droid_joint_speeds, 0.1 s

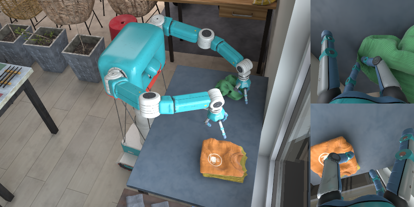R joints 99 52 -93 71 116 -76 -6, 574 -227 186, 2 16 -99, 76 64 12, 56, tips 0 -34 123, 96 0 108, 0 35 123, -96 0 108. L joints 83 20 -81 34 -89 76 -123, 632 160 29, 6 0 -100, -89 -46 -6, 0, tips 0 5 122, 85 0 118, 0 -7 125, -90 0 113. Torso joints 413. Base. Camera 791 -1125 1369, -35 57 -74, 91 41 -12

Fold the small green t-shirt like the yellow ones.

[0.02, 0.04, 0.00, 0.11, -0.01, 0.01, 0.06, 0.56, 0.000, 0.000, 0.000, 0.000, 0.000, 0.000, 0.000, 0.000, 0.000, 0.000, 0.000, 0.000, 0.11, 0.31, 0.04, 0.55, 0.01, 0.07, 0.31, 1.00, 0.000, 0.000, 0.000, 0.000, 0.000, 0.000, 0.000, 0.000, 0.000, 0.015, 0.000, 0.012, 0.000, 0.000, 0.000, 0.00]
